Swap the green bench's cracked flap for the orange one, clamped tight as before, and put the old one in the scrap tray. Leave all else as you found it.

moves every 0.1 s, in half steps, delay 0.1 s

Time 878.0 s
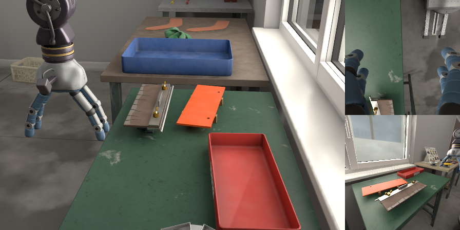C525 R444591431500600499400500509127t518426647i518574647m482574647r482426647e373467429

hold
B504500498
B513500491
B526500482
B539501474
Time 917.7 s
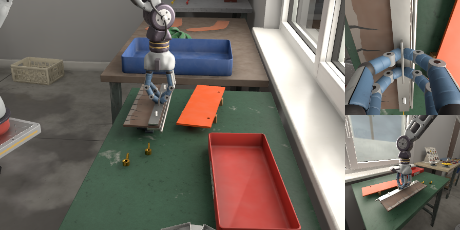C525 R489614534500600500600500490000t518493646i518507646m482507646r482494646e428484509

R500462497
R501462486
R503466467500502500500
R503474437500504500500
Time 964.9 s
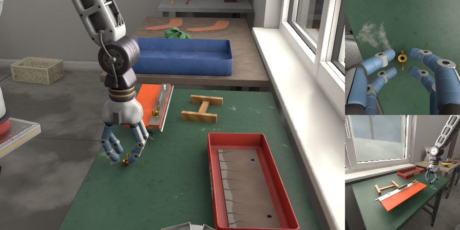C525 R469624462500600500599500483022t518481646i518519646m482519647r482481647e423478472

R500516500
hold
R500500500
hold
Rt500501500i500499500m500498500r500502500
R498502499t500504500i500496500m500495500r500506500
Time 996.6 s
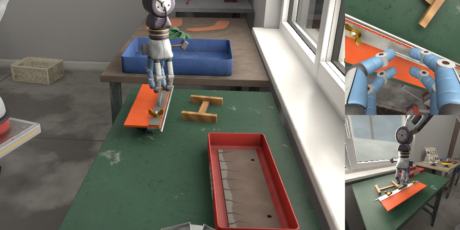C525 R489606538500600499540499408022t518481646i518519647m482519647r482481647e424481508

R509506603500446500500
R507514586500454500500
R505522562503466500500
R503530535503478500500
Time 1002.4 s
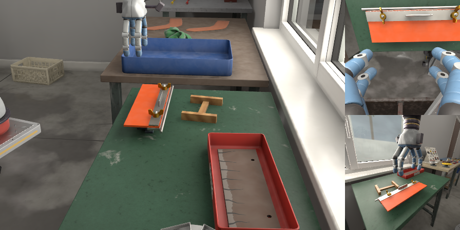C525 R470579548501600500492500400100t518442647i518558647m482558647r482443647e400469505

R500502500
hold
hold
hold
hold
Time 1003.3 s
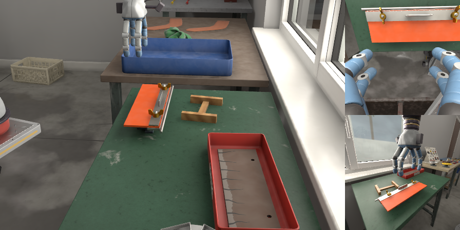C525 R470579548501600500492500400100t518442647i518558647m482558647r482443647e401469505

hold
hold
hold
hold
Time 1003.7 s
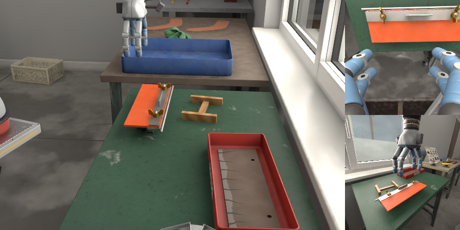C525 R470579548501600500492500400100t518442647i518558647m482558647r482443647e401469505

done
